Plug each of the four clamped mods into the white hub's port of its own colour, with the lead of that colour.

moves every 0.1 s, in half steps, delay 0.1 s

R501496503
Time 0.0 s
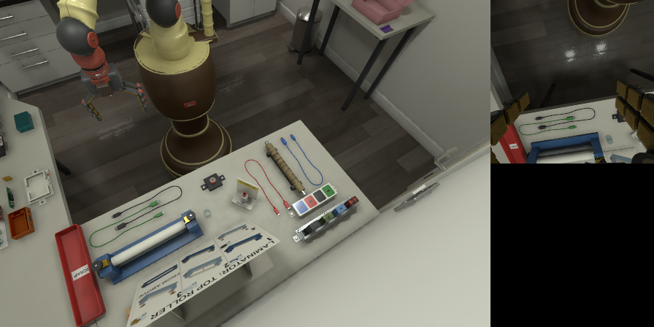C562 R404671383500600500593500537132e420544469

B501495500
B502484500
B505468500
B507455500
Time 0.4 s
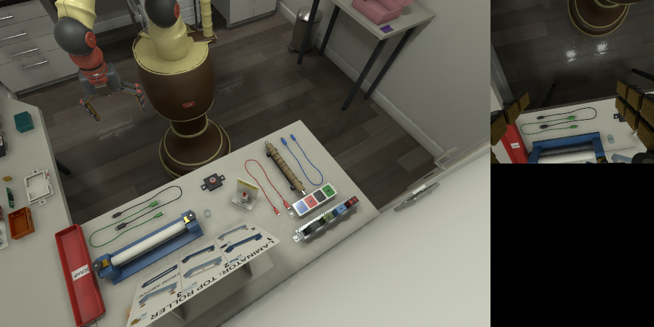C562 R400671381499600500593500537132e414544466

B508446499
B508443499
B508445499
B507454500
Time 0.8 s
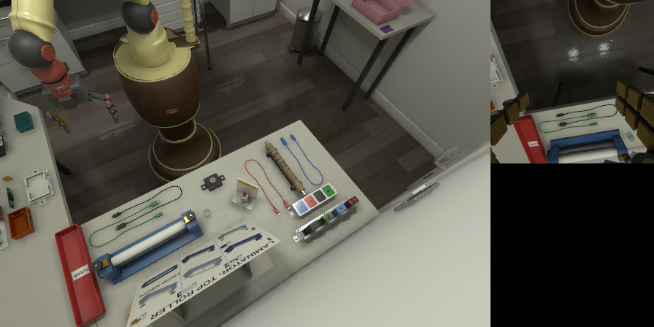C562 R378672368500600501593499537132e395544455

B505467500
B503483500
hold
hold
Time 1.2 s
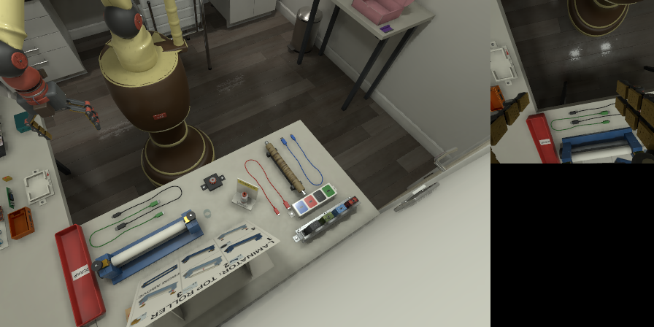C562 R371671364500600501593499537132e387544451

hold
hold
hold
hold
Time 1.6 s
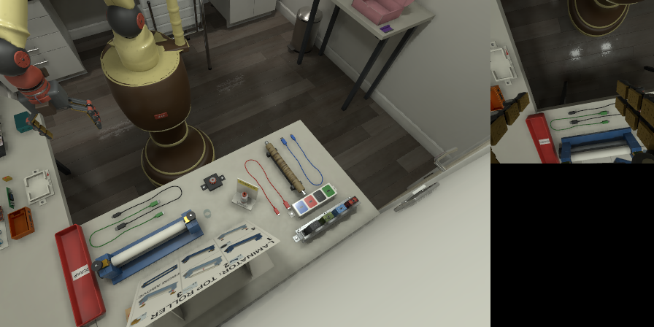C562 R371671364500600501593499537132e387544450

hold
hold
R542502506498500499460
R580506506498498499460
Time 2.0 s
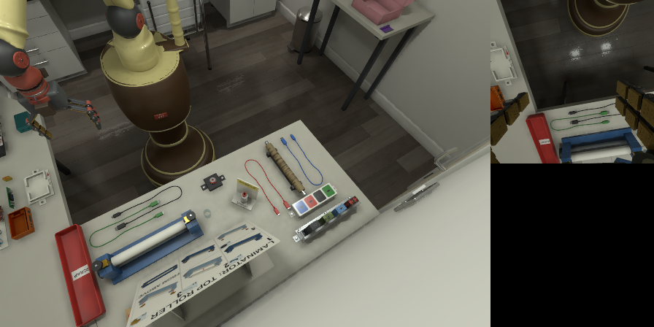C562 R373672364501600500593499536132e388544450

R609510510496498499460
R614508509496498499500
R617508509495496497460
R616510510496496495460
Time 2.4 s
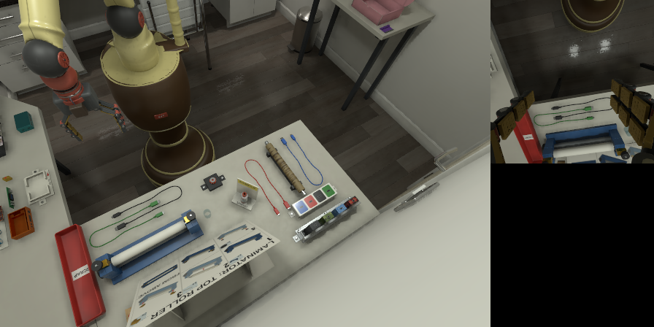C562 R396674366500600498592501538111e393544452

R616510510496496495460
R616510510496498495460
R615510508496498495460
R615510508496498495460
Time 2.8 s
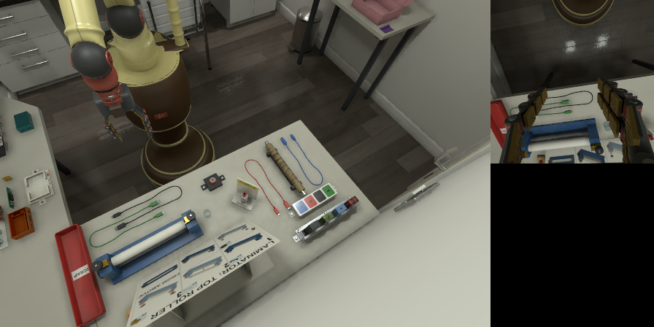C562 R420677367501600495592501539075e399544452

R615510508496496495460
R615510508497496493463
R614510509
R614510509496498495500
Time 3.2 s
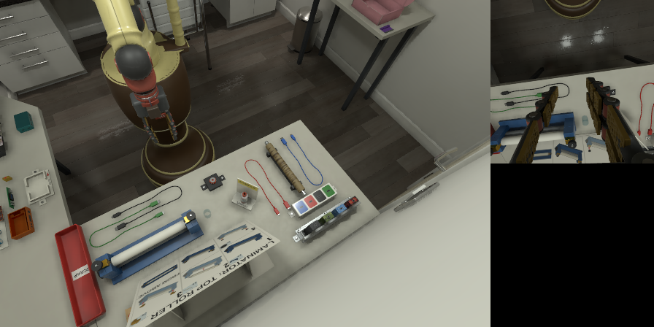C562 R444680369503600493591500541038e406546448

R614510509
R614510509496498495500
R613510508496496495500
R613510508496496495500
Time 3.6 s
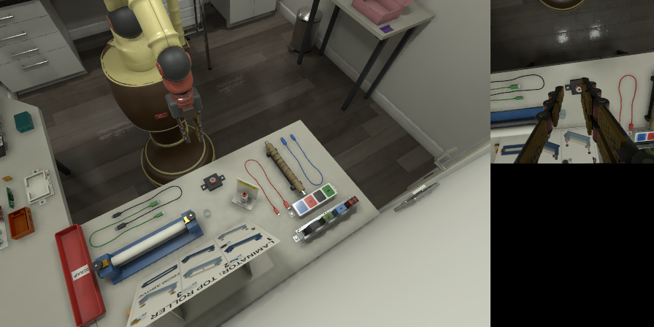C562 R467683370504599491590501543028e416549445

R614508507496498495500
R614510507496498495500
R614510507
R614510507496496495500
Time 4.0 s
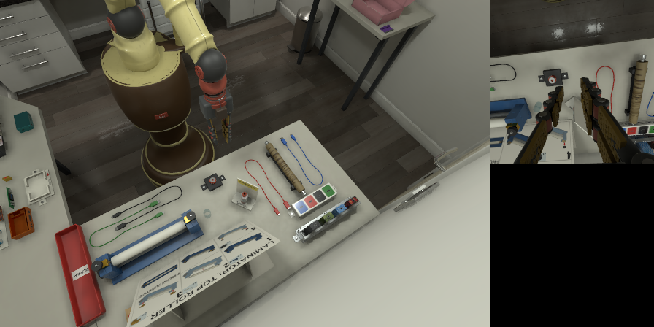C562 R491686371505599488590500544028e428554441

R614512499
R610514490496496495500
R606520472
R599526456495498497500
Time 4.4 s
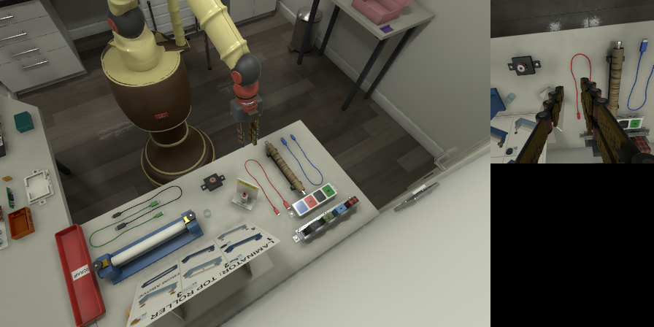C562 R514689369507599487589500546028e442562436

R589532439495498497500
R580534428495498497500
R569534419496496495500
R564536415494496494500
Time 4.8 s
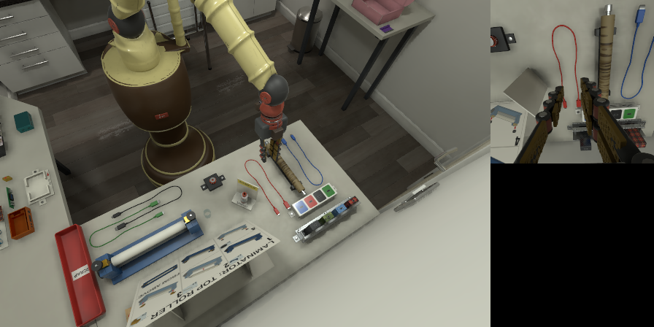C562 R532697355508599485588501547028e455577425

R561540416
R560544418493498496500
R553550425
R545556436495498497500
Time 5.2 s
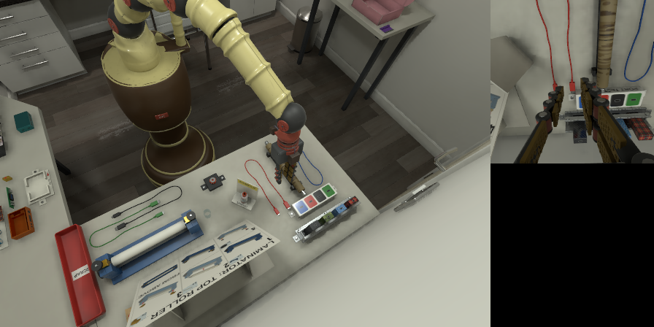C562 R545707339509598483587500549028e465595415

R530550455495498497500
R516540472
R505518489
R499504497
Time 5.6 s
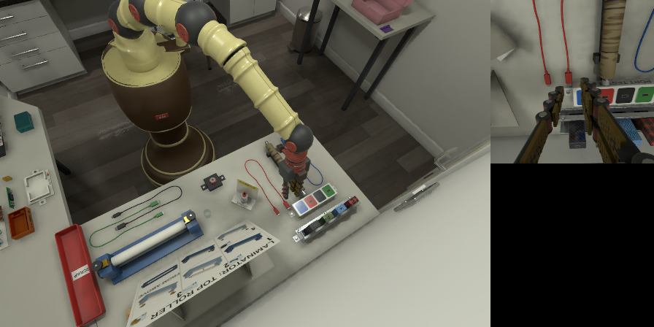C562 R550716332510598481587500549028e469607410

hold
hold
hold
R497496501
